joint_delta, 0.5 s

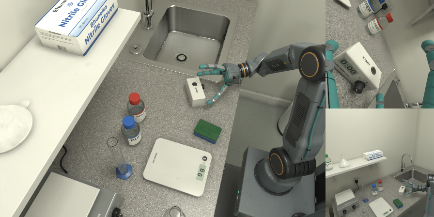R joints 60 16 128 54 96 -112, 452 -194 98, 86 47 -20, 51 -71 49, 142, tips 0 -89 143, 78 45 142, -78 45 142. Torso joints 359. Camera 399 463 865, 18 -52 -83, -95 -32 0

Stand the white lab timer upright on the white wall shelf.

R454525511562461482489t500513504i482490504m518490504
